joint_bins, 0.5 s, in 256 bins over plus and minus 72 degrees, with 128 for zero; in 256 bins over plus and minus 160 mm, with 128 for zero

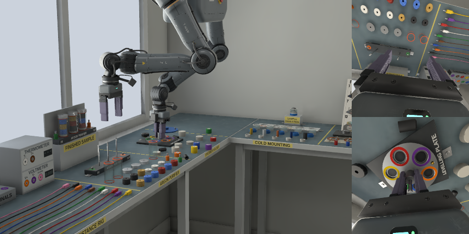R joints -3 30 -35 80 -39 -53 1, 287 -240 35, 0 0 -100, -95 31 0, 23. L joints -34 -8 16 130 29 -95 -46, 200 350 247, 0 0 -100, 0 100 0, 94. Torso joints 708. Base. Camera -930 2206 662, 41 -89 -19, -91 -42 -1

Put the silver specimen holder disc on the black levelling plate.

128 128 128 128 129 128 128 115 128 128 128 128 128 128 128 255 128 128 128 128
